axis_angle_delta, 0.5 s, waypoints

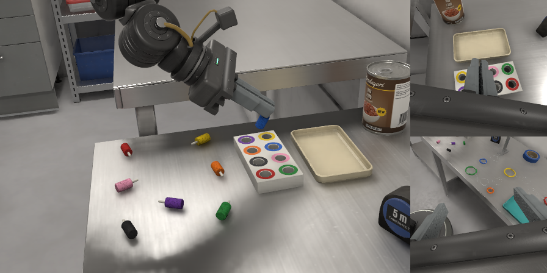R 454 -89 272, 2 86 -50, 94 15 31, 110. L 334 688 99, 61 51 -61, 49 -85 -22, 3. Camera 701 82 450, -55 68 -49, 80 60 -7

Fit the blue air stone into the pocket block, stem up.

right position: 0.0 0.0 0.0
left position: 0.4 0.7 -1.2; rotation: 0.20 -0.58 0.79 23.0; gripper: 0.4
